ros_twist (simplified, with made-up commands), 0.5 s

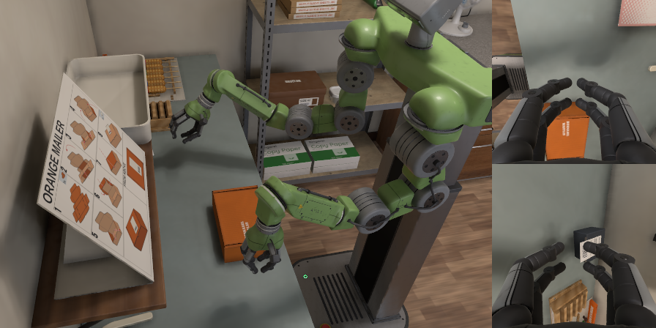R 634 -357 949, 62 5 -78, 78 5 63, 28, tips 19 -22 147, 18 22 147, -18 23 147, -18 -22 147. L 490 238 942, 11 0 -99, 99 0 11, 6, tips 18 11 147, 18 -11 147, -18 -11 147, -18 11 147. Base. Camera 701 893 1889, -19 -73 -66, -97 22 3

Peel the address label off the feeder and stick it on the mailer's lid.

right_twist: {linear: {x: 0.159, y: -0.094, z: -0.045}, angular: {x: -0.03, y: 0.19, z: 0.05}}
right_gripper: {position: 0.028}
right_thumb: {thumb_x: 0.000, thumb_y: 0.000, thumb_z: 0.000}
right_index: {index_x: 0.000, index_y: 0.000, index_z: 0.000}
right_middle: {middle_x: 0.000, middle_y: 0.000, middle_z: 0.000}
right_ring: {ring_x: 0.000, ring_y: 0.000, ring_z: 0.000}
left_twist: {linear: {x: 0.000, y: -0.001, z: 0.000}, angular: {x: 0.00, y: 0.00, z: 0.00}}
left_gripper: {position: 0.006}
left_thumb: {thumb_x: 0.000, thumb_y: 0.000, thumb_z: 0.000}
left_index: {index_x: 0.000, index_y: 0.000, index_z: 0.000}
left_middle: {middle_x: 0.000, middle_y: 0.000, middle_z: 0.000}
left_ring: {ring_x: 0.000, ring_y: 0.000, ring_z: 0.000}
cmd_vel: {linear: {x: 0.000, y: 0.000}, angular: {z: 0.000}}
